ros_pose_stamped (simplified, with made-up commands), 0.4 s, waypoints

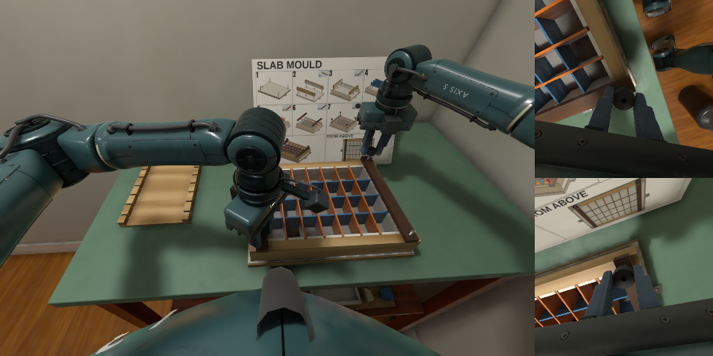R 582 -243 109, 0 0 -100, 0 -100 0, 26. L 323 26 109, 0 0 -100, -86 50 0, 27. Base. Head 3 46. Camera 110 4 477, 70 3 -72, 5 -100 0
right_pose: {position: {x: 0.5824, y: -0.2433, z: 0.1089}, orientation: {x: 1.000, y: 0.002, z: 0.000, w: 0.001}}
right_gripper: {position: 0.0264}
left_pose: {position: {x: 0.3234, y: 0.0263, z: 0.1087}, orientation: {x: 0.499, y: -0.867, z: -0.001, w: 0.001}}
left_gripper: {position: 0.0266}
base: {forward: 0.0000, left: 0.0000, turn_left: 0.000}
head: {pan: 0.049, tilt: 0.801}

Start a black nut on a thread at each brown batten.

right_pose: {position: {x: 0.5817, y: -0.2438, z: 0.1013}, orientation: {x: 1.000, y: 0.001, z: 0.000, w: 0.001}}
right_gripper: {position: 0.0000}
left_pose: {position: {x: 0.3234, y: 0.0263, z: 0.1013}, orientation: {x: 0.499, y: -0.867, z: -0.001, w: 0.001}}
left_gripper: {position: 0.0000}
base: {forward: 0.0001, left: -0.0004, turn_left: 0.001}
head: {pan: 0.051, tilt: 0.801}
